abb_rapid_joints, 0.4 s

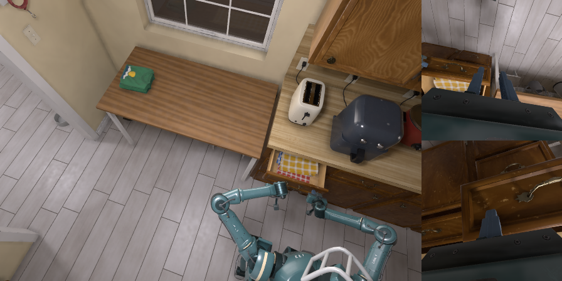R joints 102 17 -130 103 -142 59 -66, 553 -73 810, 72 0 -70, 0 100 0, 0. L joints 122 57 -105 120 -76 88 -119, 398 225 994, 13 0 -99, 0 100 0, 33. Torso joints 313. Base. Camera 16 476 2278, 40 13 -91, 34 -94 2
T_ROB_R: MoveAbsJ [101.8,17.1,-129.6,103.4,-141.6,59.2,-65.8], vmax, fine, tool0;
T_ROB_R: g_MoveTo 0.0;
T_ROB_L: MoveAbsJ [122.2,56.8,-105.2,119.9,-75.8,88.4,-118.9], vmax, fine, tool0;
T_ROB_L: g_MoveTo 32.7;
Set_torso [312.5];
Set_base [0.0,0.0,0.0];

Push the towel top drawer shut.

T_ROB_R: MoveAbsJ [99.8,15.3,-130.6,95.5,-146.2,56.3,-65.0], vmax, fine, tool0;
T_ROB_L: MoveAbsJ [122.2,56.8,-105.2,119.8,-75.8,88.5,-118.9], vmax, fine, tool0;
Set_base [0.1,0.0,0.0];
